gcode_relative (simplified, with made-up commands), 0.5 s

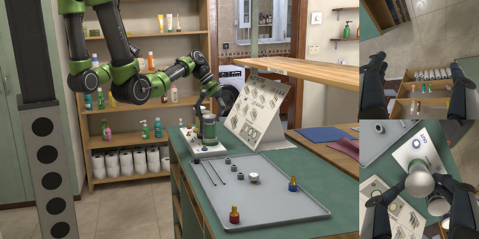R 512 -97 1009, -4 4 -100, -69 72 5, 52, tips 0 -35 145, 12 34 146, -12 34 147. L 344 461 1051, 17 10 -98, -78 62 -7, 126, tips 0 75 145, 12 -74 147, -12 -74 147. Base. Camera -161 -1171 1345, 43 86 -26, 89 -46 -5

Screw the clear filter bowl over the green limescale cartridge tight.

T1 G91 G1 X-0.1 Y-0.5 Z-0.5 A-0.1 B0.0 C-18.4 S36.8
T1 M100 (index) 0.0 -1.1 -0.2
T1 M100 (middle) 0.0 -1.1 -0.2
